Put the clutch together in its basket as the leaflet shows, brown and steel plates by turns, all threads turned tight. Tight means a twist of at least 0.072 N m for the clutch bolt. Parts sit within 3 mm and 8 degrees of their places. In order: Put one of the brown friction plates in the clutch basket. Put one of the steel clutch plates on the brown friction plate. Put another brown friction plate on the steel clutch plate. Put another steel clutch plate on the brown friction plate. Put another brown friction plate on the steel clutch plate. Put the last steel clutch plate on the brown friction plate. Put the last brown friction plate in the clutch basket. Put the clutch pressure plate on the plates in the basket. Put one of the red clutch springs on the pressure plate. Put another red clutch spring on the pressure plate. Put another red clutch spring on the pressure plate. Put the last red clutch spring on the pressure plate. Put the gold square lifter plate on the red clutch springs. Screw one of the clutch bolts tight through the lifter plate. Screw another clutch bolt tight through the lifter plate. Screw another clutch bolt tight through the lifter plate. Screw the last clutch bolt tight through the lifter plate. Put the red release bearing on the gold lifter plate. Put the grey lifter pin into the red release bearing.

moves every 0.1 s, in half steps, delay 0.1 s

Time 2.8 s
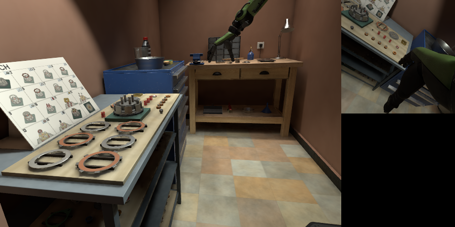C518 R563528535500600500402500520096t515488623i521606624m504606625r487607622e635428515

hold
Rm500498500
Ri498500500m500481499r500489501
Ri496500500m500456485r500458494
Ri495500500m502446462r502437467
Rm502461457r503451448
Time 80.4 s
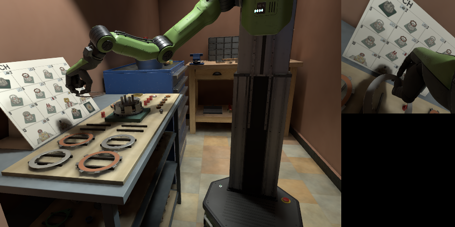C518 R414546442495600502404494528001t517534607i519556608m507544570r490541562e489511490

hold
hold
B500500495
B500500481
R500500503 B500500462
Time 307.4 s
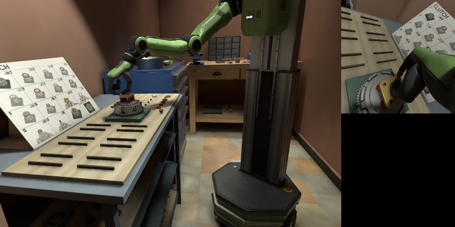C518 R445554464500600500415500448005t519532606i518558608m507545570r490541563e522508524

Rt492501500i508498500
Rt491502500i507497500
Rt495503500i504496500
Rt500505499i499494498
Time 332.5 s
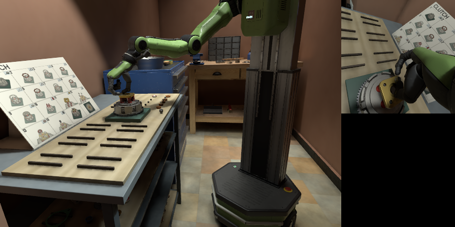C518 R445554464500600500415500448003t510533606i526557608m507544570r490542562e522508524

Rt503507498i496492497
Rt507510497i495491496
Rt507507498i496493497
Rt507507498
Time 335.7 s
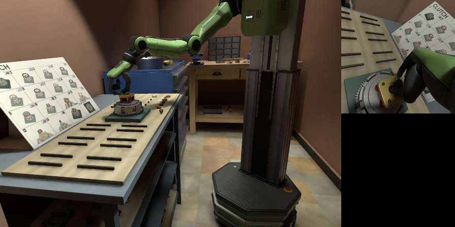C518 R444554465500600500415500448000t514535607i519554608m507544570r490542562e522508524

Rt505497499i500505500
Rt503497499i500505500
Rt497499500i503502500
Rt493501500i507499500
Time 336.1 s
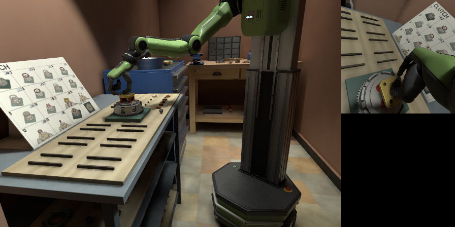C518 R445554464500600500415500448005t518531606i519559608m507544570r490542562e522508524

Rt491502500i508497500
Rt493503500i504496500
Rt499505499i500494499
Rt504508498i496492497
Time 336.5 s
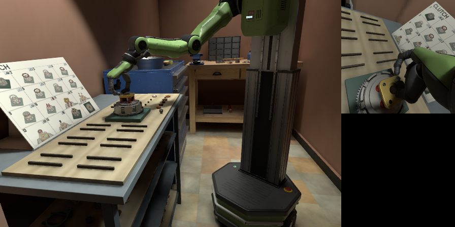C518 R445554464500600500415500448001t509534606i527556608m507544570r490542562e522508524

Rt507510497i495491496
Rt507507498
hold
Rt507507496
Ri496493495
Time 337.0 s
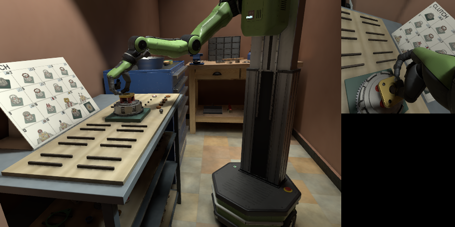C518 R445554465500600500415500448000t512535607i525552608m507544570r490542562e522508524

Rt507508495
Rt507508495i495494495
Rt508508495
Rt508509495
Ri501492495
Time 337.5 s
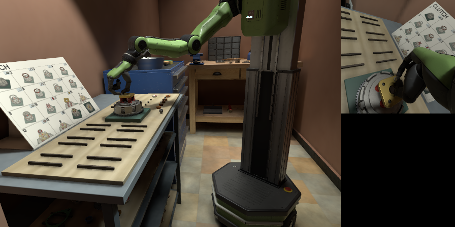C518 R445554465500600500415500448000t514534607i519554608m507544570r490542562e522508524

Rt504499499i500501499
Rt504498499i500504500
Rt503498499i499505500
Rt499499500i502503500
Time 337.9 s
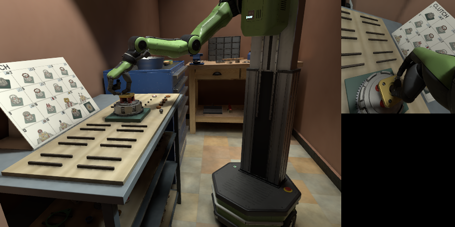C518 R445554464500600500415500448003t518532606i519557608m507544570r490542562e522508524

Rt494500500i505500500
Rt491502500i508498500
Rt491502500i506497500
Rt496504499i502495499
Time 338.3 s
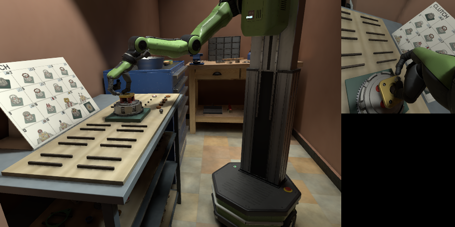C518 R445554464500600500415500448003t511533606i526558608m507544570r490542562e522508524

Rt502507499i497492498
Rt507510497i495490496
Rt508507498
Ri496493496
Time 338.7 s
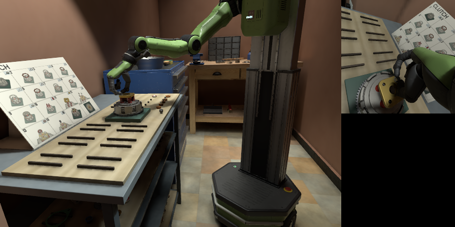C518 R445554465500600500415500448000t511536607i526552608m507544570r490542562e522508524

hold
Rt507507496
hold
Rt507508495i495494495
Rt507508495
Rt507509495
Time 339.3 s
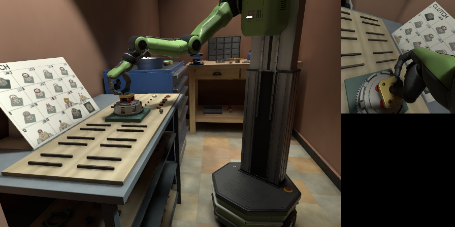C518 R445553464500600500415500448000t513535607i522554608m507544570r490542562e522508524

Rt507509495i500492495
Rt505509495
Rt504505497i500496497
Rt504500499i499502499
Rt504497499i499505499
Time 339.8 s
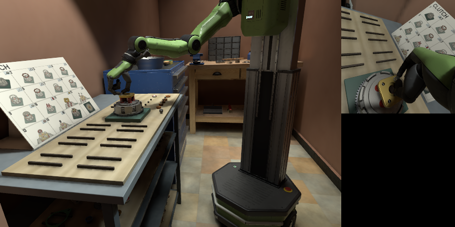C518 R445554465500600500415500448000t515534607i519555608m507544570r490542562e522508524

hold
Ri500503500
hold
hold
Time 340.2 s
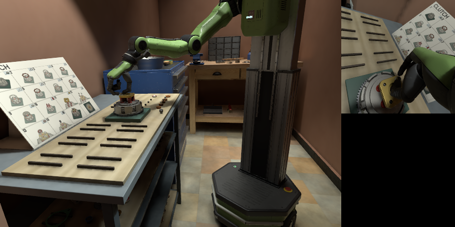C518 R445554464500600500415500448006t519531606i518560607m507544570r490542562e522508524

hold
Rt499500500i499502500m499500503r500499502
Rm499499505r500499504
Ri500499500r500499504
Ri500495500
hold
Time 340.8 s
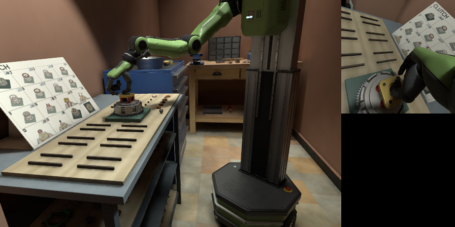C518 R445554464500600500415500448006t518531606i518561608m506543574r490540565e522508524

Ri501495500
Ri501495500
Ri501495500
Rt500501500i500500499
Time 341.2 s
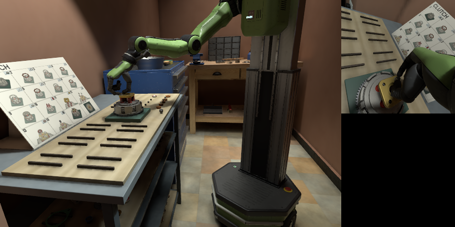C518 R445554464500600500415500448003t518531606i519555608m506543574r490540566e522508524

Rt500504499i500498498m500501499r500500499
Rt500507498i500495497m500500497r500500497
hold
Rt500501499i500497498m500500497r500500497
Ri501497498m500500497r500500497
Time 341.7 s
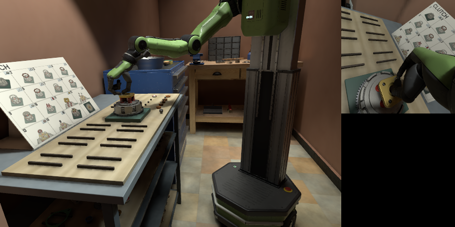C518 R445554464500600500415500448001t517533606i519555608m506543571r490540563e522508524

Rm500500497
Rm500500497r500500497
Rm500500497r500501498
hold
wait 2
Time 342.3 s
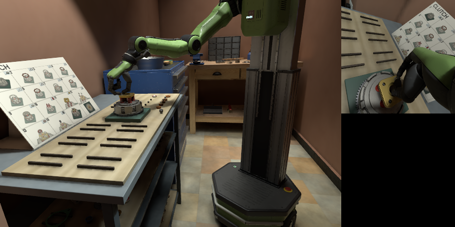C518 R445554464500600500415500448001t518533606i519555608m506543566r490541559e522508524

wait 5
Rt501506497i501495497m500500501r500500501
Rt500500499i500503499m500500502r500500502
Rt500497500i501505500m500500503r500500503
Rt498497500i503504500m500500503
Rt494499500i505501501m500500503r500499502
Rt492502500i507498500r500499502
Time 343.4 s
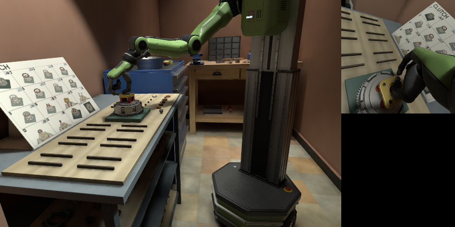C518 R445554464500600500415500448006t516531606i521559608m506543570r490541562e522508524

Rt493502500i505497500m500500502
Rt498504500i501495499
Rt503507499i497492498r500500501
Rt506510497i494490496m500500501
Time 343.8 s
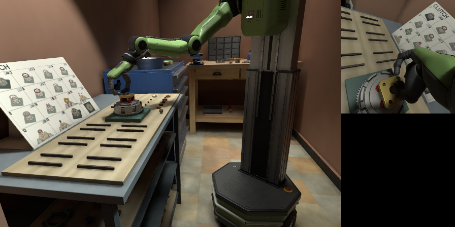C518 R445554464500600500415500448000t509534606i527555607m506543572r490540564e522508524

Rt507507498
Rt507507497r500500501
Ri498493496
Rt507507496
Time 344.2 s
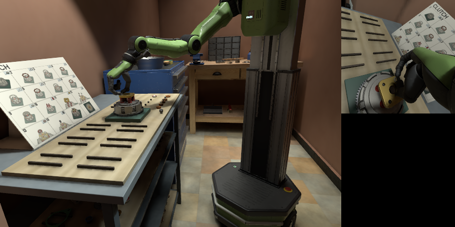C518 R445553464500600500415500448000t512535607i523553608m506543573r490540565e522508524

hold
Rt507508495i498493495
Rt507508495m500500501
hold
Rt507509495
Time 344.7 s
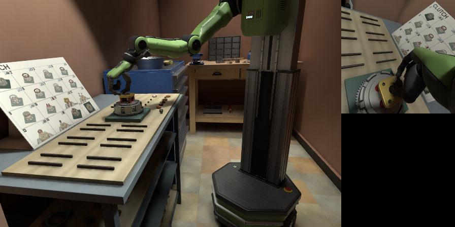C518 R445554465500600500415500448000t515534607i520554608m506543574r490540565e522508524

Rt504499499i499501499
Rt504498499i498504500
Rt503497500i498505500
Rt500498500i500504500r500500501
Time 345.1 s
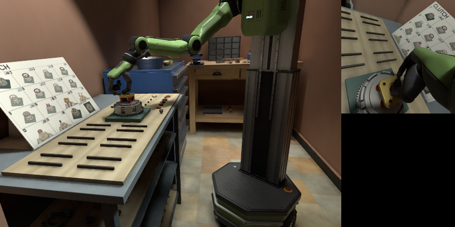C518 R445554464500600500415500448003t519532606i518557608m506543574r490540565e522508524

Rt495499500i504501500
Rt491501500i508498500
Rt490502500i508497500
Rt495503499i504496499
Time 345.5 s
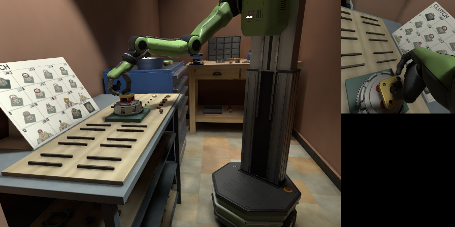C518 R445554464500600500415500448004t512532606i525558608m506543574r490540566e522508524

Rt501506499i499494498
Rt505509498i495491497
Rt506510497i494490496
Rt507507498i497493497
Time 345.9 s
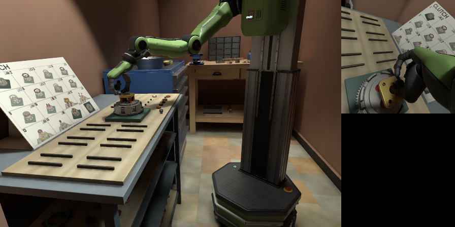C518 R445554464500600500415500448000t511536606i524553608m506543574r490540566e522508524

Rt507507497i499493497
Rt507507496
Ri496493495
Rt506507495
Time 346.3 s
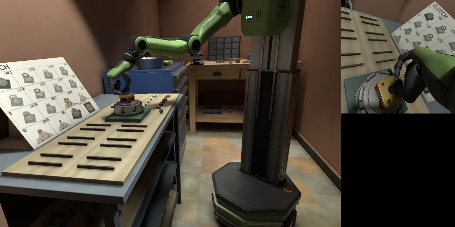C518 R444553465500600500415500448000t513535607i524553609m506543574r490540566e522508524

Rt507508495
hold
Rt507508495i498493495
hold
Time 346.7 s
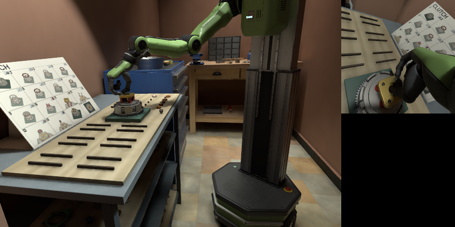C518 R445553465500600500415500448000t515534607i522554609m506543574r490540566e522508524

Rt504505497i498495496
Rt504500498i499501498
Rt504497499i499505499
Rt503496500
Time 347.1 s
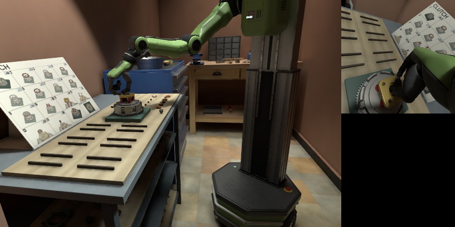C518 R445554465500600500415500448001t518534606i519556608m506543574r490540566e522508524

Rt500498500
Ri500501500
Rt498500500i501501500
Rt501500500i500501500
Rt499500500i499502500
Ri499503500
